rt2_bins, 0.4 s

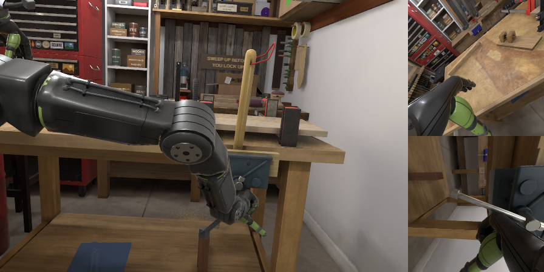R 388 -756 696, 27 -75 -60, 96 17 22, 38, tips 15 -16 121, 20 33 74, 5 40 64, -10 34 61, -20 32 60. L 492 -9 1110, 0 0 -100, -100 0 0, 96, tips 15 12 123, 21 -106 124, 4 -106 125, -13 -107 122, -28 -104 102. Camera -415 -537 1114, 98 -5 -20, -4 -100 6

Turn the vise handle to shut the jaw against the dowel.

0 133 191 152 128 128 128 149 128 128 128 128 130 125 128 128 128 128 130 127 126 132 124 128 129 128 128 128 128 0 128 128 128 128 128 128 128 128 128 128 128 128 128 128 128
